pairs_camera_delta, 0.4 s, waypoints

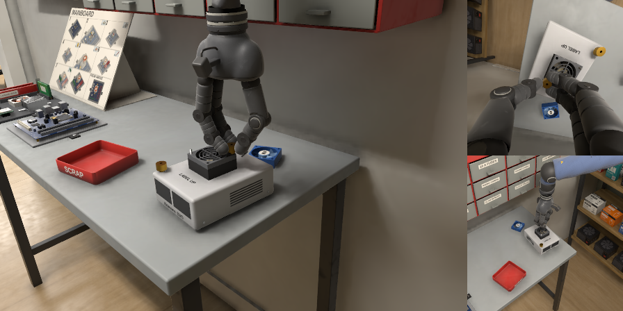R 0 -24 666, 5 90 44, -84 -20 51, 5, tips 0 -15 178, 15 12 178, -15 12 178. Base. Camera 1140, -5 -90 -43

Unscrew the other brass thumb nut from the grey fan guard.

position x=+0 y=-1 z=+2 rotation rx=-1.8 ry=-38.8 rz=-18.8 grip=-5 thumb thumb_x=+0 thumb_y=+3 thumb_z=-2 index index_x=+0 index_y=-3 index_z=+0 middle middle_x=+0 middle_y=-1 middle_z=+0 | base forward=+0 left=+0 turn_left=+0.0
